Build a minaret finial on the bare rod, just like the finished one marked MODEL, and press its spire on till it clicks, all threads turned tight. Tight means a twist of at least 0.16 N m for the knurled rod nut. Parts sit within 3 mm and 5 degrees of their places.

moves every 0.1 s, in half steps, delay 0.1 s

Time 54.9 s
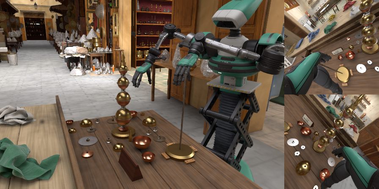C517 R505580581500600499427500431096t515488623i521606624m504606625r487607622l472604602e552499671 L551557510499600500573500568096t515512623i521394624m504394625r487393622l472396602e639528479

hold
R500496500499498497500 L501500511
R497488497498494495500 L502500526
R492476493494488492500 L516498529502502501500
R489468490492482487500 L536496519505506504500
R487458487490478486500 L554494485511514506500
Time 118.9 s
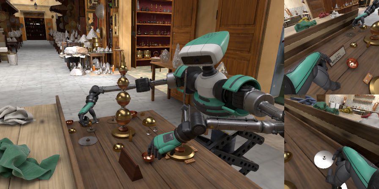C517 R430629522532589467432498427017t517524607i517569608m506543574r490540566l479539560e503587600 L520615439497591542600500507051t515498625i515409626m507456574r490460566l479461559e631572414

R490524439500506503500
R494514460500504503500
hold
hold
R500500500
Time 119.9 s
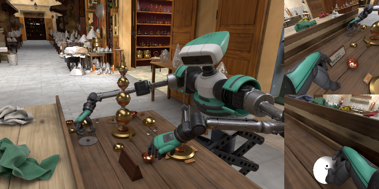C517 R428635510530589466429497430017t517524607i517569608m506543574r490540566l479539560e502588586 L521615439497591542600500507051t515498625i515409626m507456574r490460566l479461559e631572414

R514540486
R513536487
R508526491
R506514497
hold
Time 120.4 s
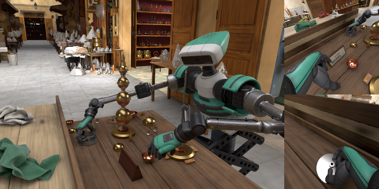C517 R430642507530589466429497430016t517526605i517569608m506543574r490540566l479539560e503592585 L521615439497591542600500507051t515498625i515409626m507456574r490460566l479461559e631572414

R503510497
Rt500498502
Rt500501501i500497500
Rt500507501i501492500
Rt500506501i500497500
Rt500505500i501496498m500500498r500500498l500500498
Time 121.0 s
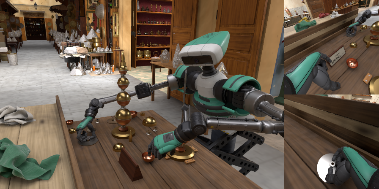C517 R431643507530589466429497430010t518529605i518565608m506543574r490540566l479539560e503592585 L521615439497591542600500507051t515498625i515409626m507456574r490460566l479461559e631572414

Rt500507498i501493496m500500497r500500497
R500508500t500508497i502491496m500500497r500500497l501500497
Rt499508498m500500497r500500497
Rt499508498i501493498m500500497r500500497l501501498
Rt499509497i501492497m500500497r500500497l500500498
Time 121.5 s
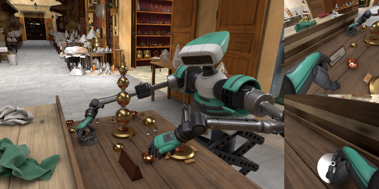C517 R431643507530589466429497430005t519533605i519561606m506544570r490540562l479540556e503593585 L521615439497591542600500507051t515498625i515409626m507456574r490460566l479461559e631572414

Rm500500497r500500497l500500498
Rm500500497l500500498
Rm500500497r500501497l500501498
R500506500
R500494500m500501497l500501498e497490506
R500480500
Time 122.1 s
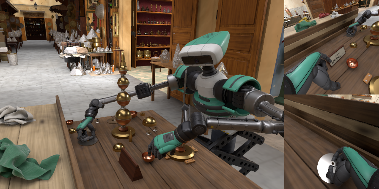C517 R431643507530589466429497430004t519533605i518561606m506544565r490541558l479541553e503593585 L521615439497591542600500507051t515498625i515409626m507456574r490460566l479461559e631572414

R501458507t500507497i501493497r499501499
R506440520t501510496i502491496m500501499l500501499
R510436541i502490496r500501499
R515442556500496500500i502490495r500502499
R518448571499494499500t502511495i502489494
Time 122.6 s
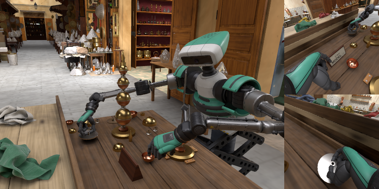C517 R432633511530589466429497430004t518534606i519561608m506545563r490542556l478542551e502589594 L520615439497591542600500507051t515498625i515409626m507456574r490460566l479461559e631572414

R521450576499492499500
R523452582501492499500
R526452582501492499500e519478569
R529452579499492499500e522476569
R533450577499492499500
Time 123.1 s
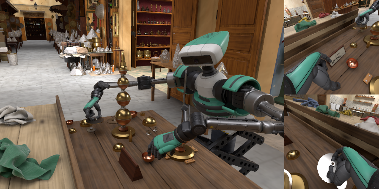C517 R437620531532589468433497426004t518534606i519561608m506545563r490543556l478542551e506585613 L520615439497591542600500507051t515498625i515409626m507456574r490460566l479461559e631572414

R536450575
R542448572501492499500
R546448567501492499500
R549446565499492499500
R554444559499492499500
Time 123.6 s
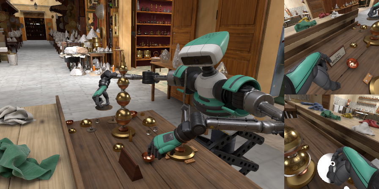C517 R448608551534589470438498422004t518534606i519561608m506545563r490543556l478542551e515579630 L520615439497591542600500507051t515498625i515409626m507456574r490460566l479461559e631572414

R560442553500492500500
R567442543501492499500
R570442535500492497500
R572442523499492499500
R575442515499492499500
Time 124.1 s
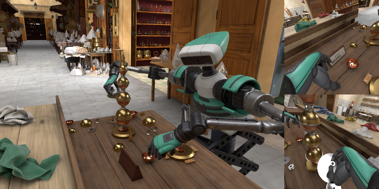C517 R464594564536589473443498418004t518534606i519561608m506545563r490543556l478542551e526573644 L520615439497591542600500507051t515498625i515409626m507456574r490460566l479461559e631572414

R578442506500492500500
R578442498500492500500
R576442488500492497500
R573442479500492497500
R570442468499492499500
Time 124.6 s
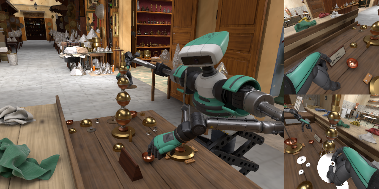C517 R487578564538589475449498414004t518534606i519561608m506545563r490543556l478542551e537567651 L521615439497591542600500507051t515498625i515409626m507456574r490460566l479461559e631572414

R566442461500492500500
R562442454500492500500
R556442446499492499500e457502475
R550446437499494499500t503511495e447498462
R546448433500494500500e439496451
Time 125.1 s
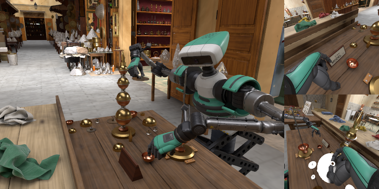C517 R502565554539589478454498411004t518534606i519561608m506545563r490543556l478542551e531568647 L520615439497591542600500507051t515498625i515409626m507456574r490460566l479461559e631572414

R542452429500492500500e434494441
R539454426500492500500
R539456423500494500500
R540458422499494499500
R539460420499494499500
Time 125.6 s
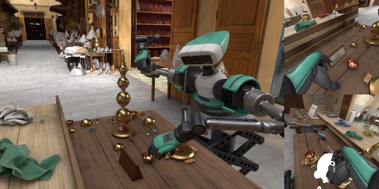C517 R514551533540590481460498408004t519534606i519561608m506545563r490543556l478542551e512564626 L520615439497591542600500507051t515498625i515409626m507456574r490460566l479461559e631572414

R536462420500494500500e463466424
R535464419499494501500e471462424
R536466418499494501500e477464421
R536466418497494500500e482466418
R535468419499494499500e488468421
